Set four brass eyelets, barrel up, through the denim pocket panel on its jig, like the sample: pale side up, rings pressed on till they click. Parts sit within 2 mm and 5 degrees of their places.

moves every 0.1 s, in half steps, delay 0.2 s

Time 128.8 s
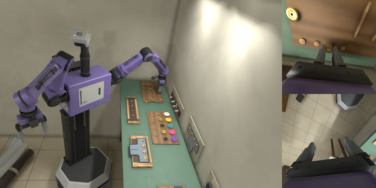C533 R398690427500600500572500569094e412630509 L576755665500600500489500599025e527649616

L483490356e470464405
L481498352e468470405
L481502352e466476407
L479500351e462480411
L479500351
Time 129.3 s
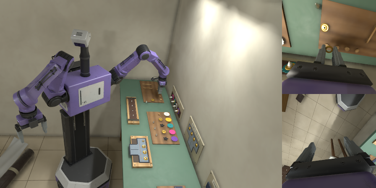C533 R398690427500600500572500569094e412629509 L573750638500600501489499599025e520641597

L477500349
L477502351
L475502351
L473502351
L469502351e444502427
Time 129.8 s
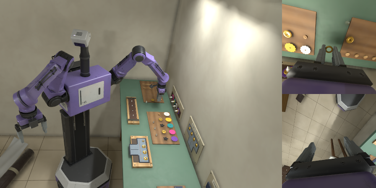C533 R397690426500600500572500569094e412629509 L568750609500600501489499599025e511638580

L467502351e442506429
L465500353e441508433
L463500353e441510439
L461502355e445506455
L457502355e457500475
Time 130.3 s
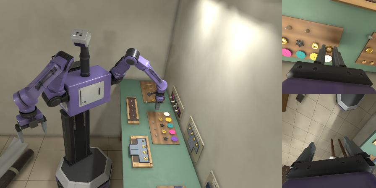C533 R397690426500600500572500569094e412629509 L562750579500600501489499599025e499639566

L455502355e470492495
L453500355e480490506
L451500355e490492506
L451500355e498498504
R500500500 L449498357e506502500
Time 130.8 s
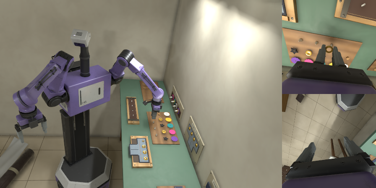C533 R397690426500600500572500569094e412629509 L553750551500600501489499599025e492639563

L447500357e512508494
L447502359e518514488
L449508363e526522481
L457532381e533534471
L466556405e529546459
